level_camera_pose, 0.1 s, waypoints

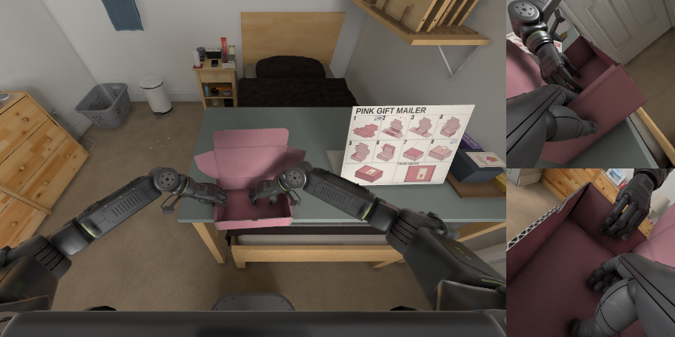R 38 622 327, -1 100 0, -100 -1 10, 47, tips 13 11 104, 18 71 105, 4 71 105, -10 74 102, -23 75 92. L -137 601 303, 10 99 1, -99 10 -10, 12, tips 13 -48 102, 18 -72 106, 4 -73 105, -11 -74 102, -23 -87 86. Base. Head 0 52. Camera 1437, 0 79 62, 100 0 0
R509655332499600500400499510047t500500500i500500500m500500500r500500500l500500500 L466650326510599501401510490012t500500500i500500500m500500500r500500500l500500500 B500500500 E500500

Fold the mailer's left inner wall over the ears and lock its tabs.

R510658331499600500400499510052t500497501i500501501m500502501l500501500 L466649326511599500401511490001t504473482i500513499m500506499r500503500l500499499 B500501500 E501499
